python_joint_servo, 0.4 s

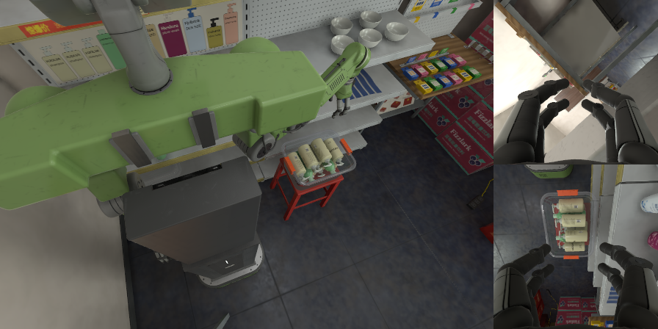R joints 70 2 72 39 59 -147 -11, 244 -645 1078, -1 0 -100, 100 0 -1, 74, tips 18 -45 147, 18 45 147, -18 45 147, -18 -45 147. L joints 3 -17 11 36 115 141 -104, -66 235 769, -97 14 -19, 4 -71 -71, 20, tips 18 18 146, 18 -18 147, -18 -18 147, -18 18 147. Torso joints 843. Base. Camera -294 -46 1863, 44 -16 -88, -34 -94 0
right.servo_j([1.217, 0.033, 1.255, 0.672, 1.025, -2.561, -0.187])
right.gripper.move(0.074)
right.move_thumb(0.018, -0.045, 0.147)
right.move_index(0.018, 0.045, 0.147)
right.move_middle(-0.018, 0.045, 0.147)
right.move_ring(-0.018, -0.045, 0.147)
left.servo_j([0.045, -0.290, 0.194, 0.633, 1.999, 2.453, -1.821])
left.gripper.move(0.020)
left.move_thumb(0.018, 0.018, 0.146)
left.move_index(0.018, -0.018, 0.147)
left.move_middle(-0.018, -0.018, 0.147)
left.move_ring(-0.018, 0.018, 0.147)
torso.move(0.843)
base.move(0.000, 0.000, 0.000)

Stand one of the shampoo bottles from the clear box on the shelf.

right.servo_j([1.219, 0.075, 1.209, 0.659, 1.010, -2.541, -0.204])
left.servo_j([0.001, -0.293, 0.198, 0.638, 2.023, 2.479, -1.812])
left.gripper.move(0.019)
left.move_index(0.018, -0.017, 0.146)
left.move_ring(-0.018, 0.018, 0.146)
base.move(-0.030, 0.078, -0.001)
